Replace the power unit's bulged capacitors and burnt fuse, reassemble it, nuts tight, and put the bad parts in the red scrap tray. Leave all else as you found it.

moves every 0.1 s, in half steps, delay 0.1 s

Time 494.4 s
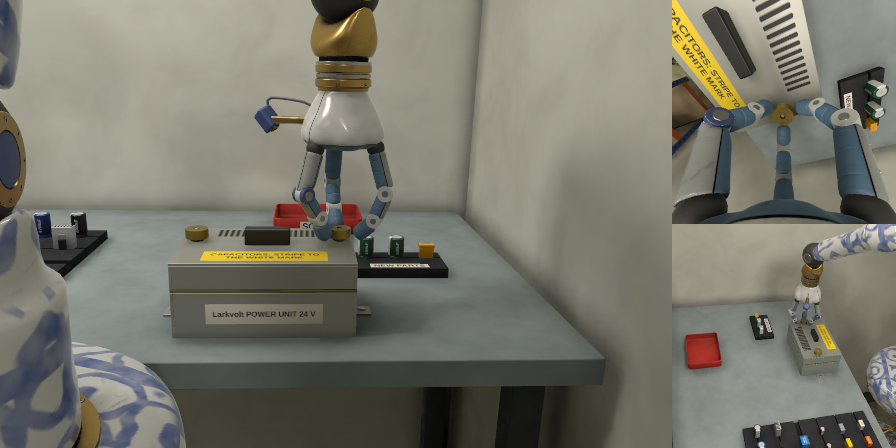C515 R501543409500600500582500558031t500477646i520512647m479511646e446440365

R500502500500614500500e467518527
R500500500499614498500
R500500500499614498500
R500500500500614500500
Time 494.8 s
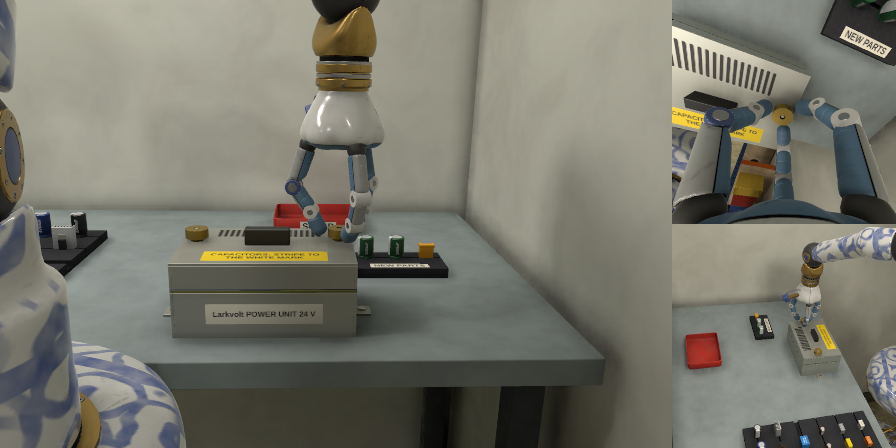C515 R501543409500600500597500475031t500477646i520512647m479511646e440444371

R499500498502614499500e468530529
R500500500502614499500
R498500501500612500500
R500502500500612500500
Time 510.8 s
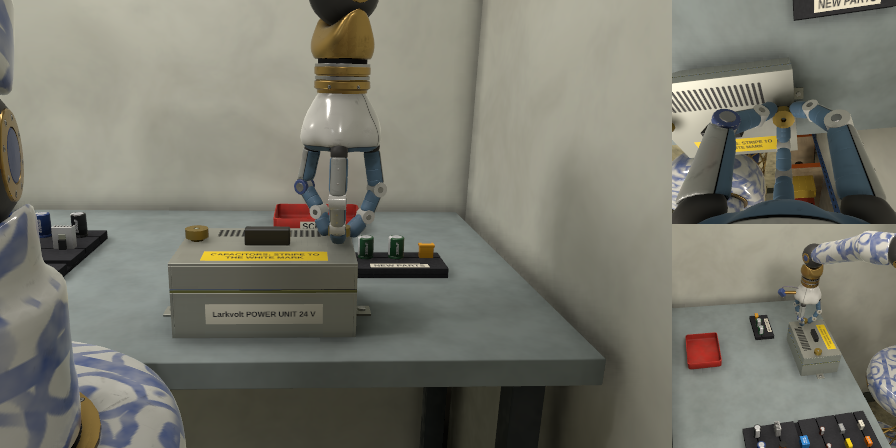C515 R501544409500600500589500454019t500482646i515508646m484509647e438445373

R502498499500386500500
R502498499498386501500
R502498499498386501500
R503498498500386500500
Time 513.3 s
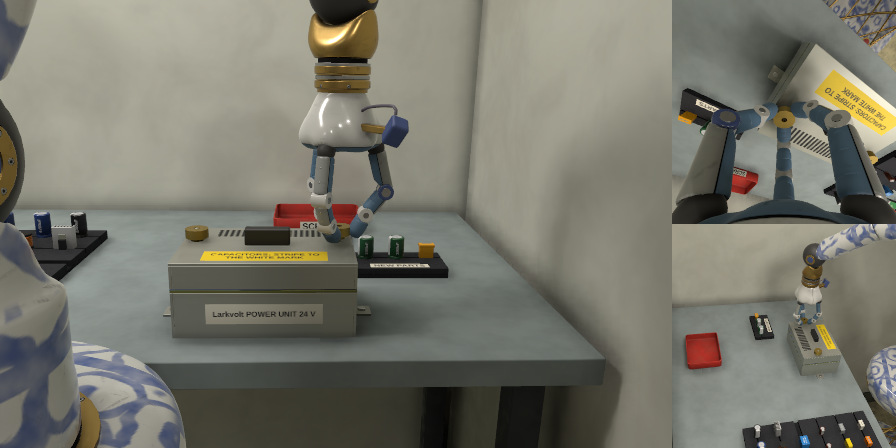C515 R501544409500600500400500492019t500483646i515509647m484509647e460436356

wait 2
R500500500500502500500t500511495i485492492
R501498502500506500500t500506498i493496497m508495497
R502498503500518500500t500499500i500500501m500500501
R502498503500554500500i500501500m499500500
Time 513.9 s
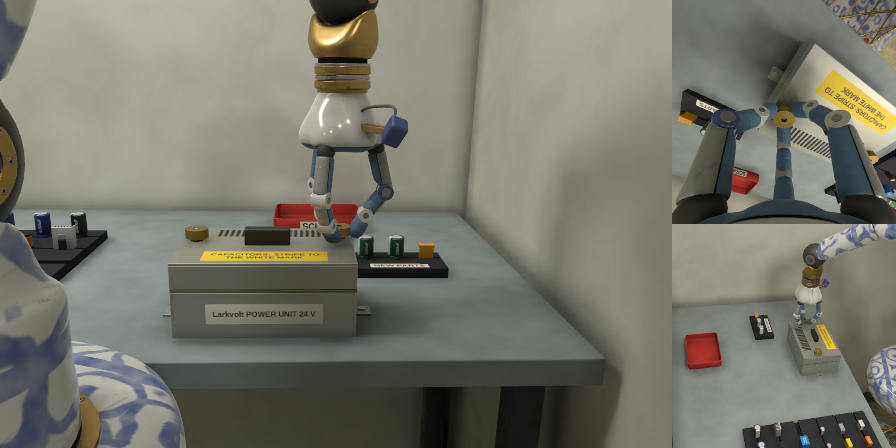C515 R501543409500600500400500494019t500483646i515508647m484509647e460436356

R501500502500592500500t500498499i500501499m498500499
R500502500500610500500t500498500i500501499m498500499
R500500500500614500500t500496500i500502499m497501500
R500500500500612500500t500497500i501502499m497501500
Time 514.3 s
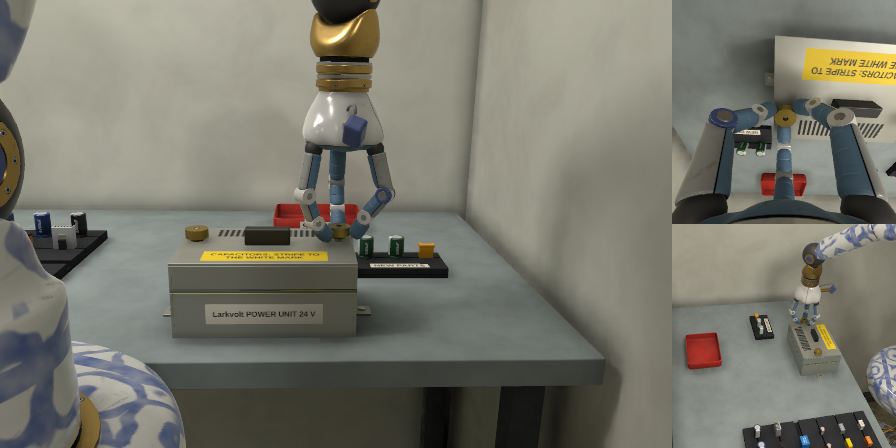C515 R501543409500600500414500550024t500481646i519510647m482510647e458436357

R500500500500612500500i501502499
R500500500499612498500e477506515
R500500500499612498500i501501500m499501500
R498500501500610500500t500499501
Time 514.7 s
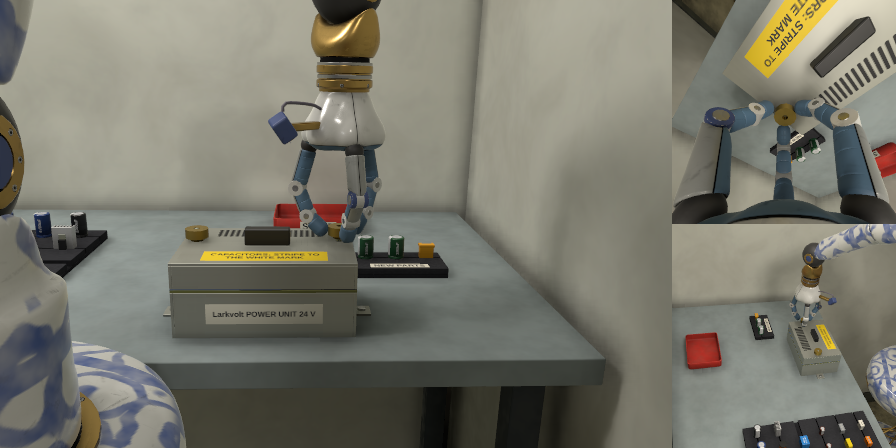C515 R501543409500600500481500598029t500478646i519512646m480511647e454437360

R500498500502610499500
R500500500502612499500t500499501e474508519
R499500498500612500500t500499500
R500500500500612500500
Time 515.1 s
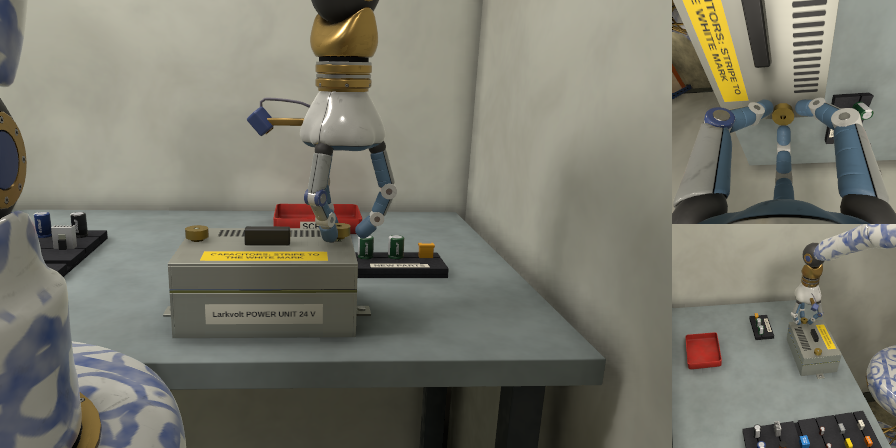C515 R501543409500600500561500579031t500477647i520512646m479512647e449438363

R500500500500612500500
R500500500500610500500
R500500500500610500500e468518525
R500500500500612500500
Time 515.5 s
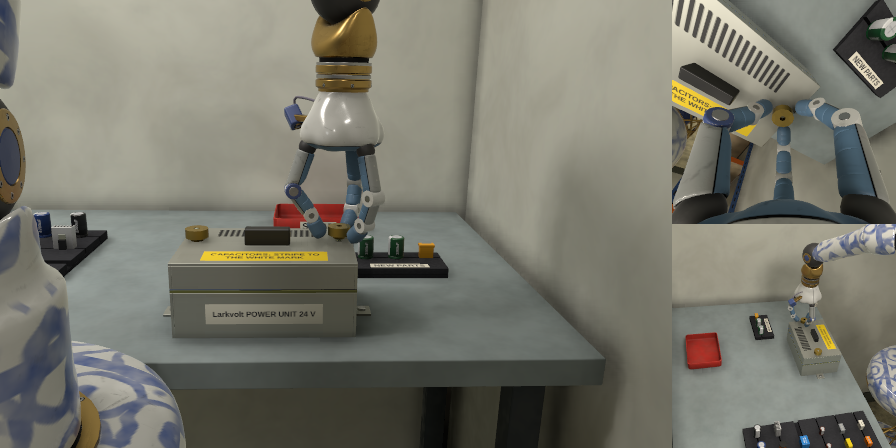C515 R501543409500600500600500506032t500476646i520512646m479512647e444441368

R500500500499604498500
R500500500499564498500
R500498500500522500500
hold
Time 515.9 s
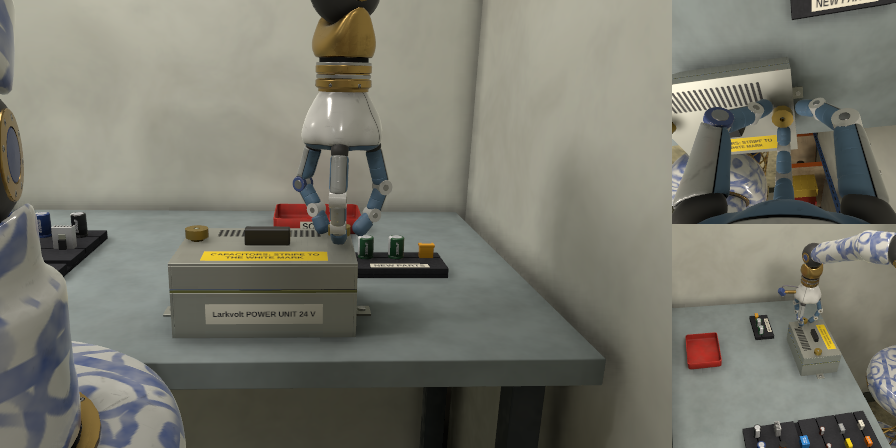C515 R501543409500600499580500440032t500476646i520512646m479512647e438445373

hold
Rt500502500i498498500m503499500
Rt500504500i496497500m505497500
R500500500502498499500t500504500
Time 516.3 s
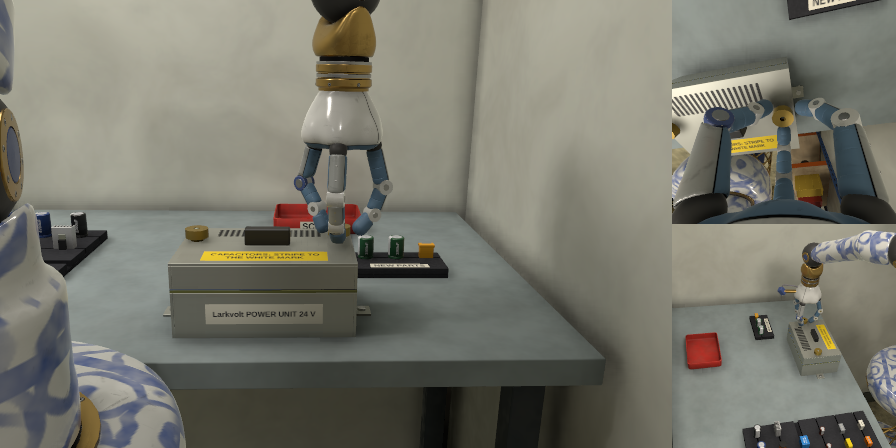C515 R501543409500600500580500439030t500477646i519511646m480512647e438445373

R500500500500488500500t500504500i496498500m505497500
R500500500500452500500t500499500i496498500m501500499
R500500500500414500500t500499500i496498500m500500499
R500500500500396500500t500502499i498498499m505498498
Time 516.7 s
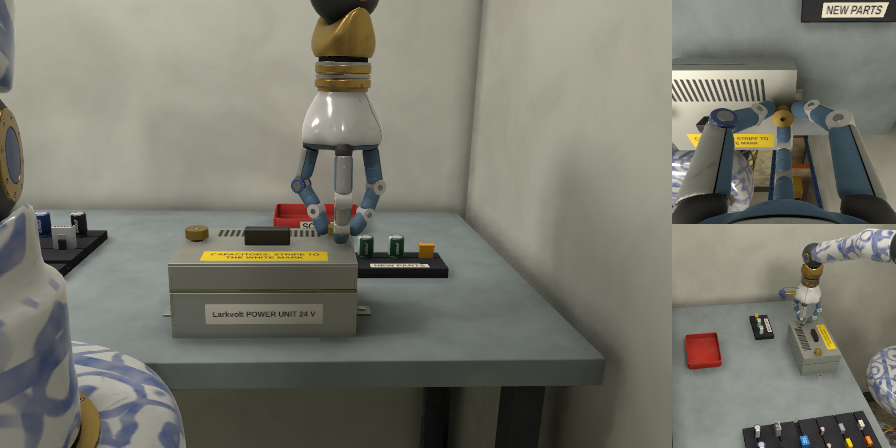C515 R501543409500600500592500462023t500479647i515510647m482510647e440444371

R498500501500394500500t500508497i492494495m511494495e525484479
R500500500500394500500t500513495i487491492m516491493
R500498500500394500500t500514494i484491491m518490491
R500498500498394501500
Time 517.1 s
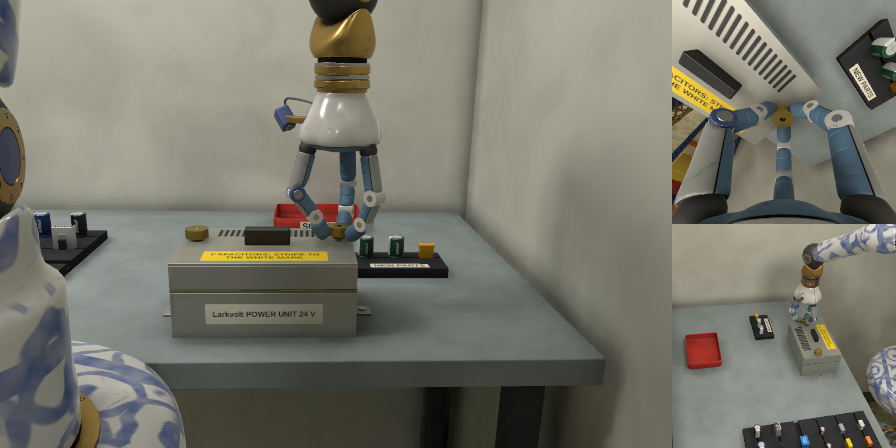C515 R501544409500600500592500540020t500480646i514508646m485509646e446440366

R502498499498394501500m516491491
R502498499500394500500
R502498499501394502500i484493491m516490491e517494486
R502500499498394501500
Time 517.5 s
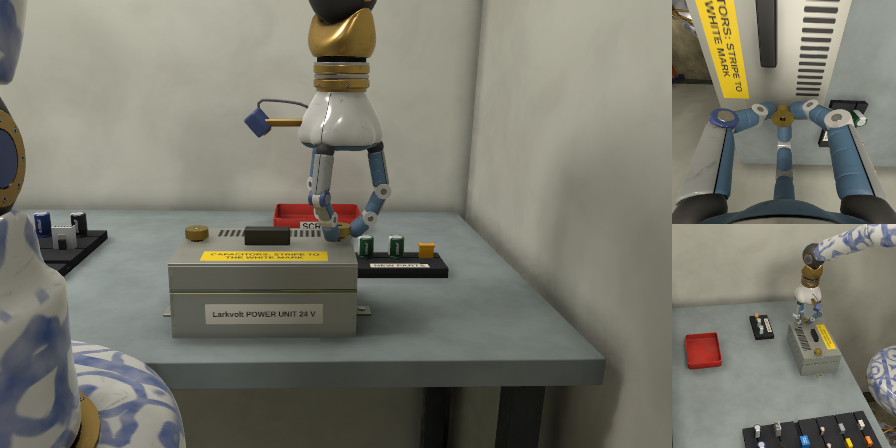C515 R501543409500600500534500594019t500481646i515508646m486509646e451437362

R502500499500394500500
R502500499500394500500
R502500499500394500500
R503500501500394500500
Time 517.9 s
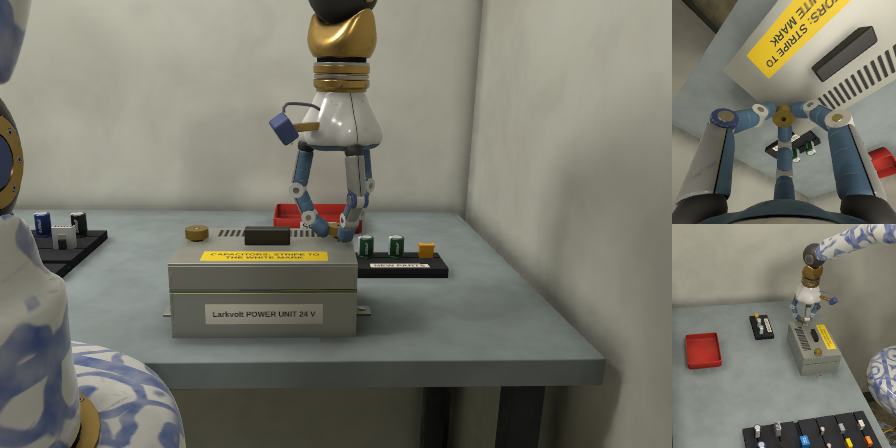C515 R501543409500600500456500590019t500481646i515508646m486510646e455436359

R503498501500394500500i483494491
R503498501498394501500
R503498501498394501500e510498494
R503496501500394500500m515488490
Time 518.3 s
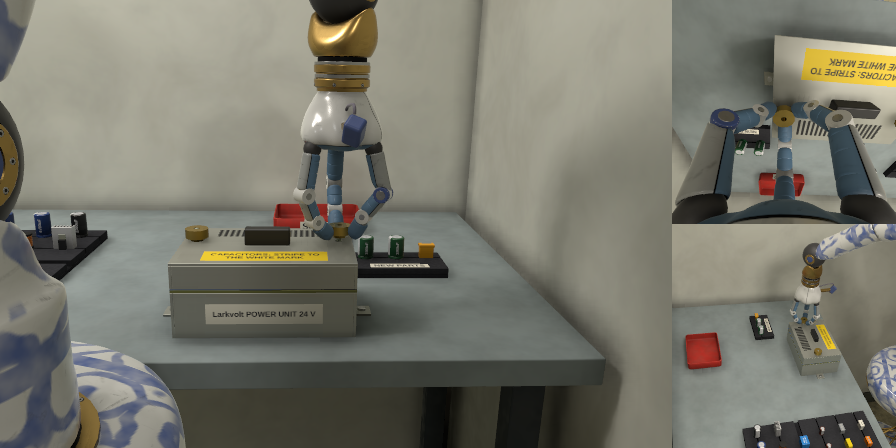C515 R501543409500600499405500530019t500482646i515510646m485510646e459436356

R503496501500400500500
R501498502500438500500
hold
hold
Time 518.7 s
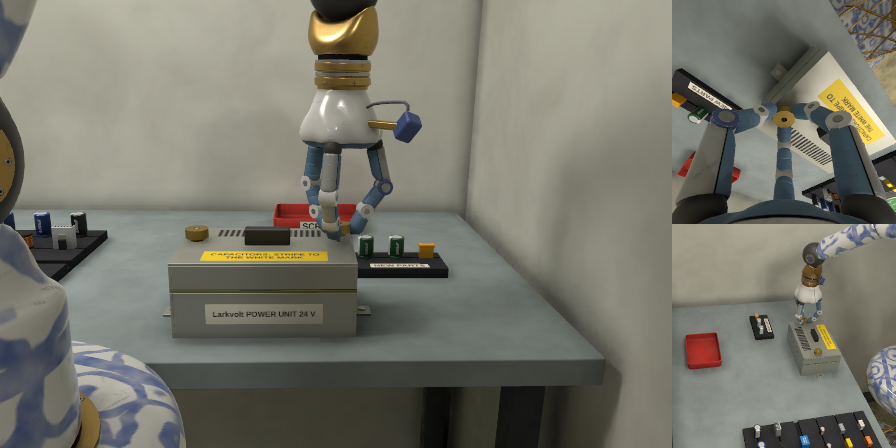C515 R501543409500600499404500472020t500482646i514511646m484509646e461435355

hold
R500488500t500511495m517489490
R503476498500508500500
R515474494500538500500
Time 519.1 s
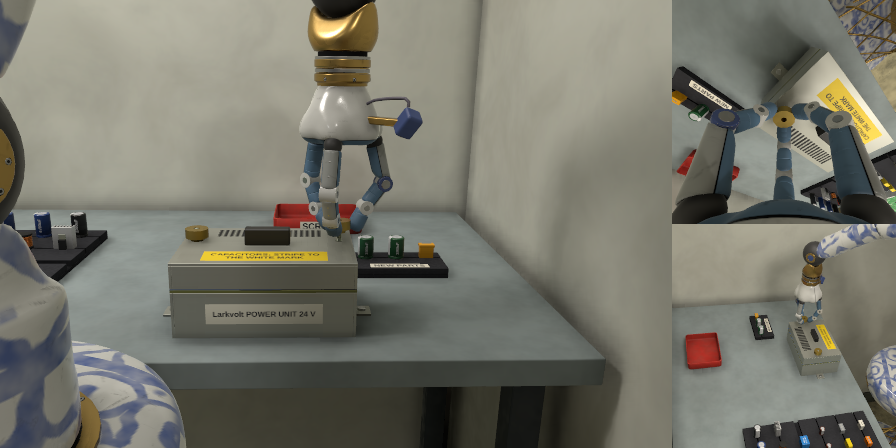C515 R501541409500600500404500473020t500482646i514511646m484509646e461435354

R525480488500572500500t500509496i487494494m516491492
R534494483500592500500t500508497i488495495m514492493
R540508478500600500500t500509496i487494494m516491492
R542520477500602500500t500511495i485493492m518490490e503510521
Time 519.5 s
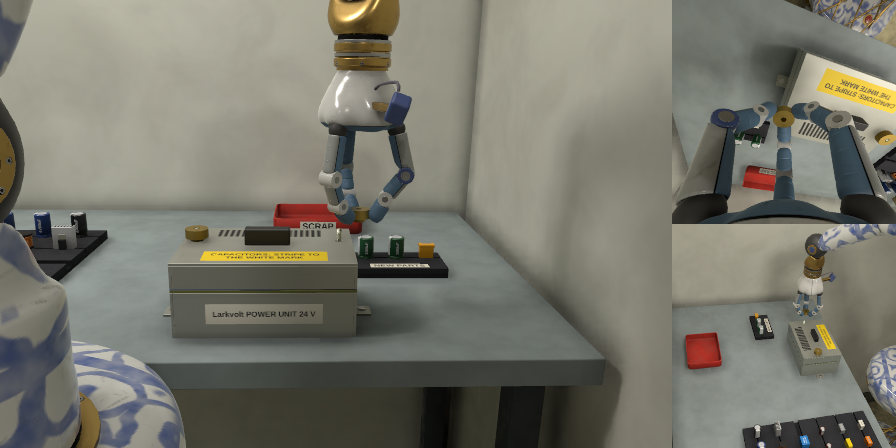C515 R507538406500600500404500528020t500482646i514510646m484509647e460435353

R540526478500602500500i484493492m519489489
R537530479500600500500
R535534480501600497500
R530538483499602498500
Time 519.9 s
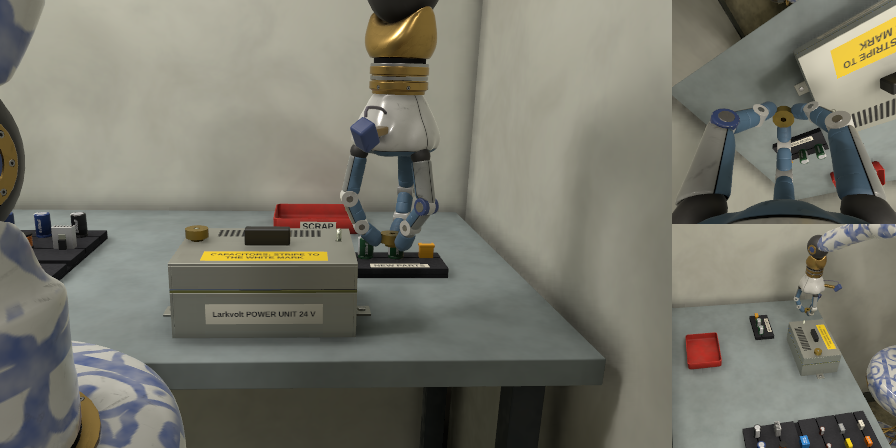C515 R516544401500600500451500587020t500482646i513510646m484509647e462437358

R526540485500602500500
R524544486500600500500e503526542
R519546489502600499500e500530546
R513548495501598497500
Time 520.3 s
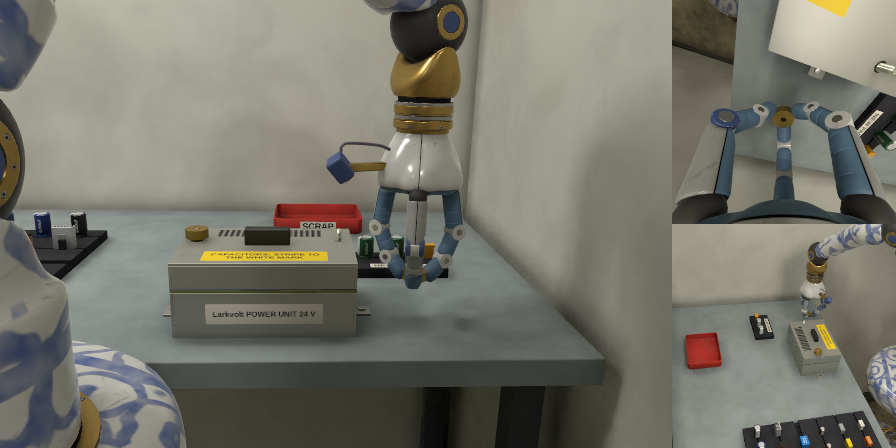C515 R521554398499600500526500597020t500482646i513510646m484509647e464442367

R507546496499588498500
R503540498500554500500m519490489
R500530500
R499516498t500510496i487495494m517492491
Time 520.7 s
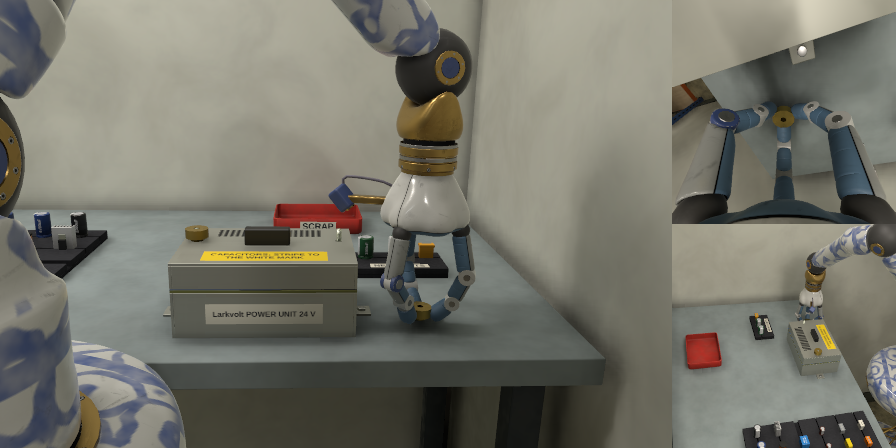C515 R523563398500600499571501571020t500482646i513510646m484509647e464449375

Rt500507496i490496495m515493492
R500500500500500500500t500507497
R500500500i489496495
hold
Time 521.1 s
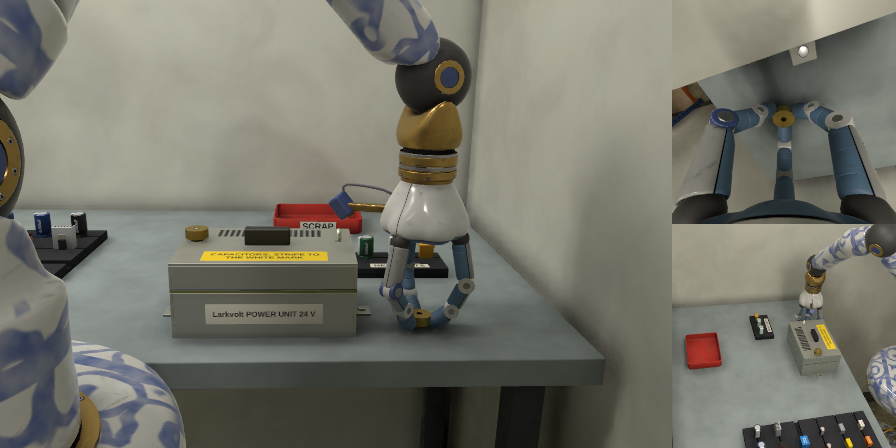C515 R523565398500600500571500571020t500481646i514510646m485510646e465450376

R500504500
R500508500
R500500500t501509496i489497495
Ri488497495m516492491
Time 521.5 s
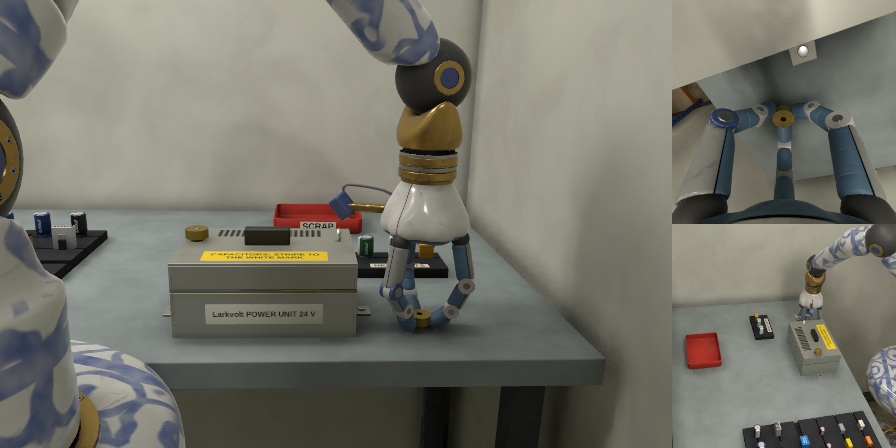C515 R523565398500600500571500571020t500481646i514510646m485510646e465450376

Ri487496494
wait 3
Rt500506497i491498496m511494494
Rt500502499i497499499m503498498
Rt500499500i501500500m499500500
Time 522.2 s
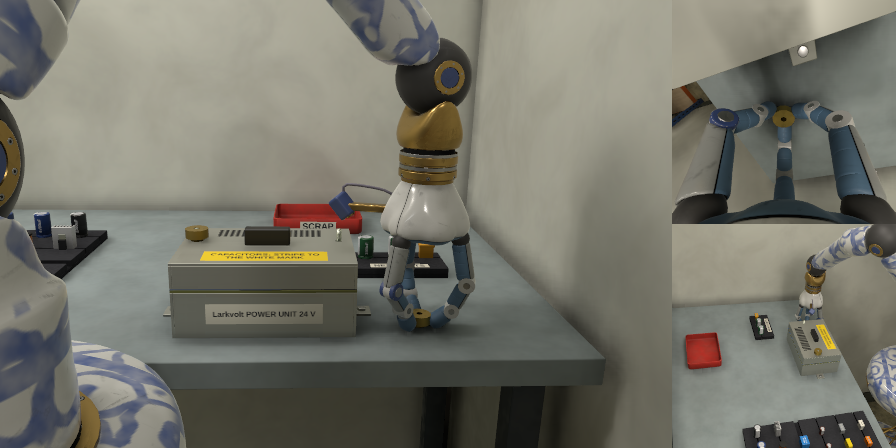C515 R523565398500600500571500571020t500481646i514510646m485510646e465450376

Rt500499500i501501500m499501500
Rt500498500i502501500m499501500
Rt500498500i502502500m499501500
Rt500496500i504502500m497502500
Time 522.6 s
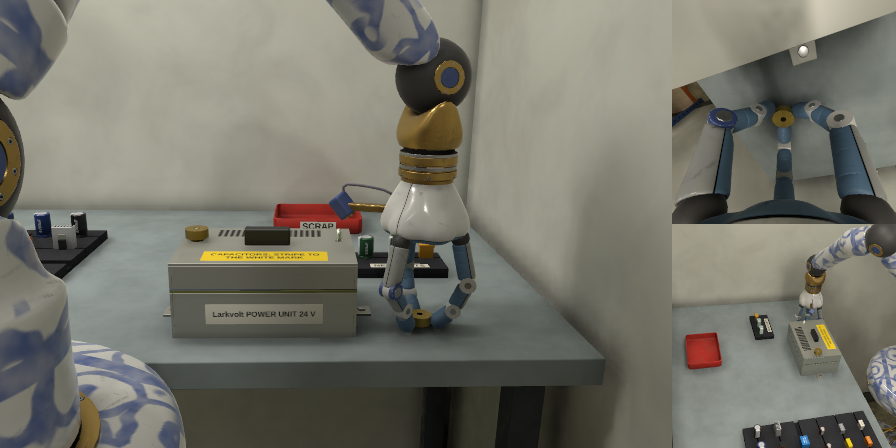C515 R523565398500600500571500571024t500479646i516511646m483511646e465450376

Rt500498500i504503500
Rm497502500
hold
R500496500i500500501m499501500
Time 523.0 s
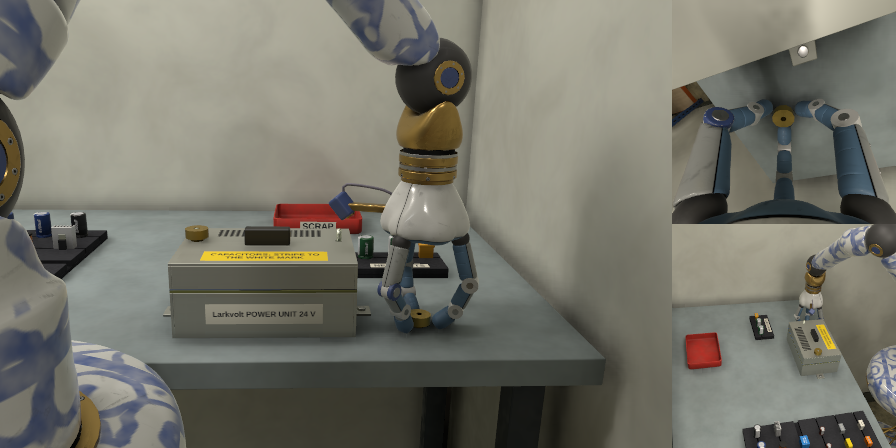C515 R523565398500600500571500571030t500476646i519513646m481512646e465450376

R500486500
R497472499500506500500i501500500
R494446501500534500500i501499500
R485424502500560500500t500499500m499500500
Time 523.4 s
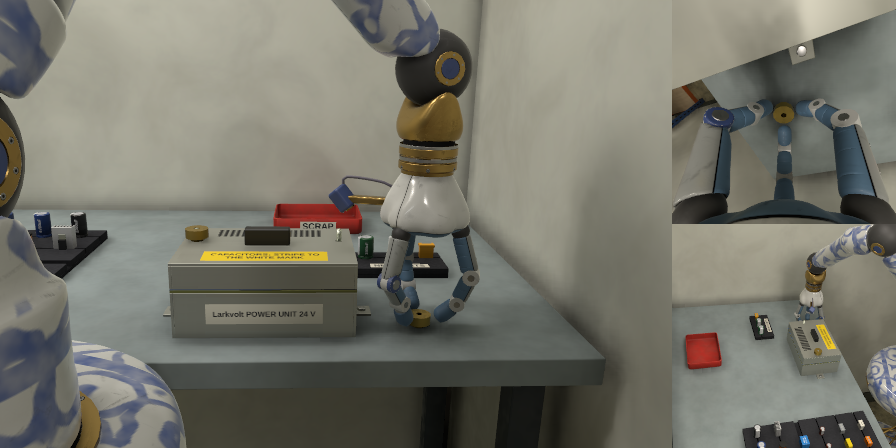C515 R523562398500600500572500570031t500476646i519513647m480513646e464448374

R466416505500576500500i501499500
R448420509500584500500
R432428510499586498500e423476472
R422438512500584500500e420480471
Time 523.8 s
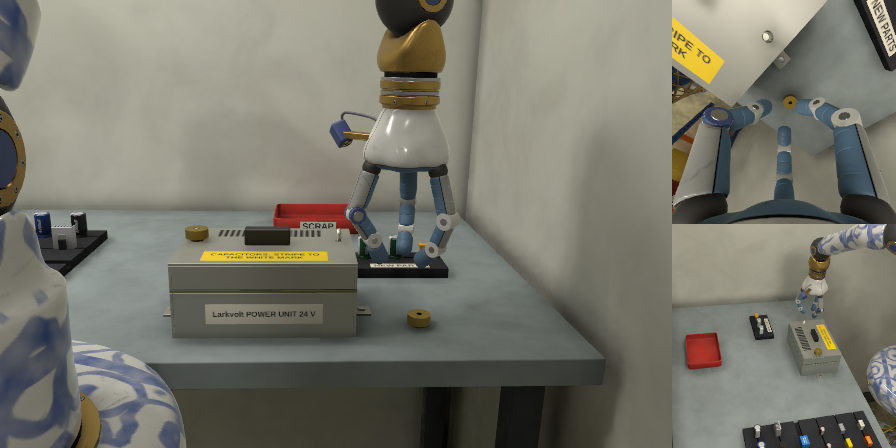C515 R516545399500600500597500523033t500476646i521512647m479513646e452442368

R411452513500584500500
R407462513498586501500
R403472515498586501500
R401480516500586500500e412512483
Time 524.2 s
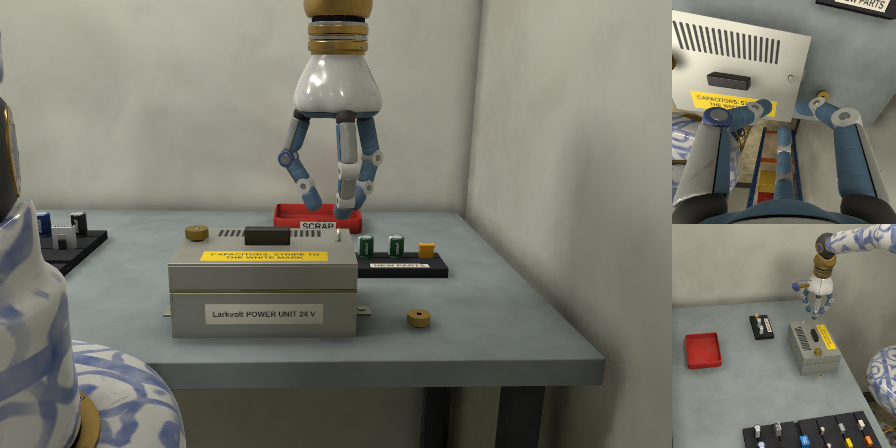C515 R497533401500600500592500460033t500476646i521512647m479513646e434438361

R399490515500586500500e405524489
R399498515501584502500e403534495
R403510515501582502500
R411520513501578502500
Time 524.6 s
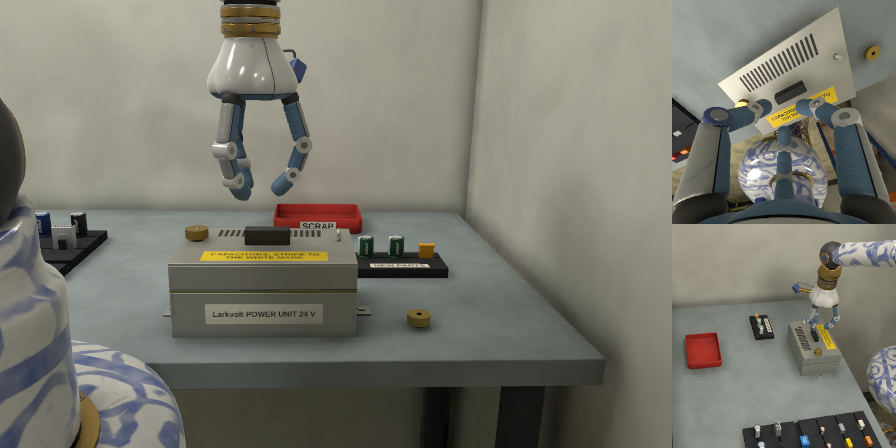C515 R475531405501600500549500413033t500475646i521512647m479513646e414442358

R437528510499562503500
R466528505498542501500
R488518502500522500500
hold
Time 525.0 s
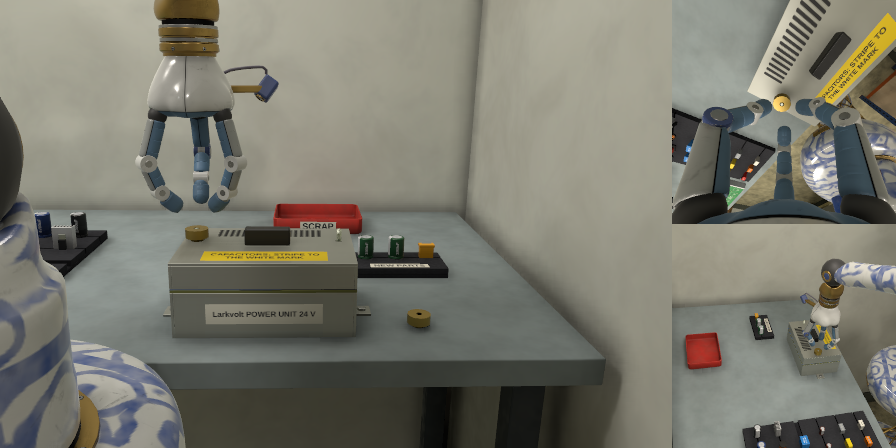C515 R461536407500600500504500400033t500475646i521512647m479513646e399451359

hold
hold
hold
hold
hold
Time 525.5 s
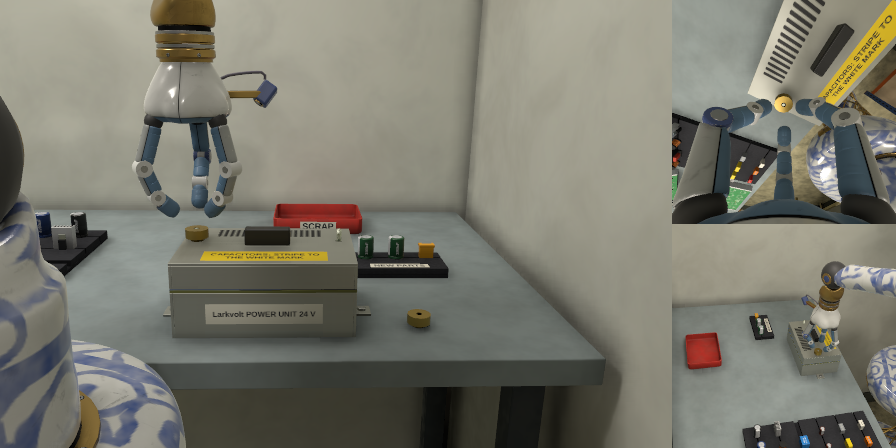C515 R461537407500600500501500400033t500475646i521512647m479513646e399452359

R500510500
R501522502
R501528502
R501528502
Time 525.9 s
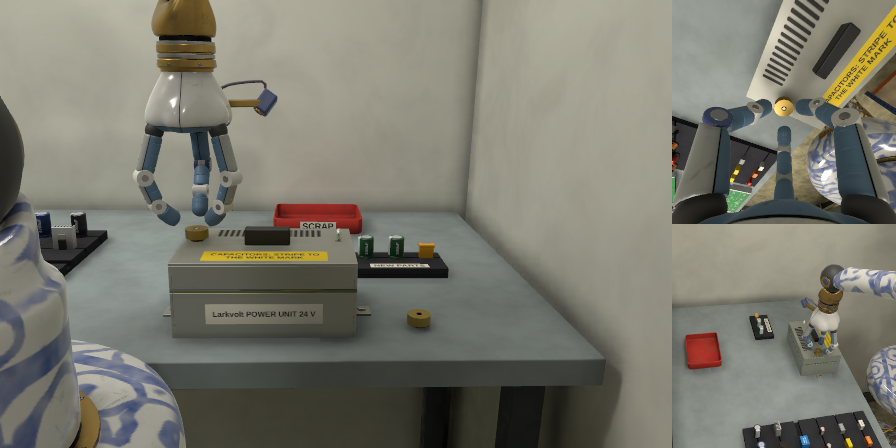C515 R461540407500600500501500400033t500475646i521512647m479513646e399452360

R500522500
R502514499
R500508500
hold
